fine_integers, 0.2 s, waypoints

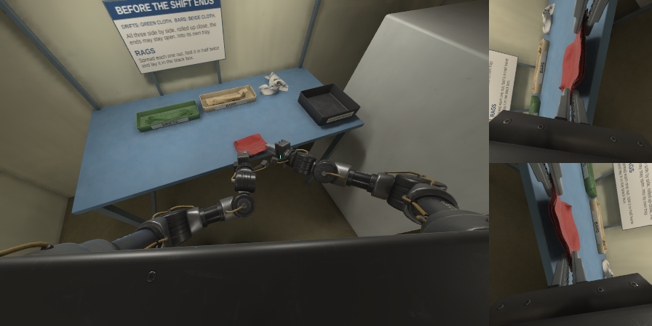R 598 -144 52, 74 50 -44, 42 15 89, 7. L 560 -27 51, 89 -4 -45, -45 -11 -89, 4. Base. Head -3 57. Camera 120 -4 672, 54 -3 -84, -5 -100 0
59802,-14406,5240,12160,20037,13310,742,55987,-2735,5149,-16328,15046,-10450,433,0,0,0,-507,10013

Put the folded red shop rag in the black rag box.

60902,-12459,10240,13117,20458,12957,805,57087,-788,10149,-17094,15479,-10369,233,0,0,0,-617,10013
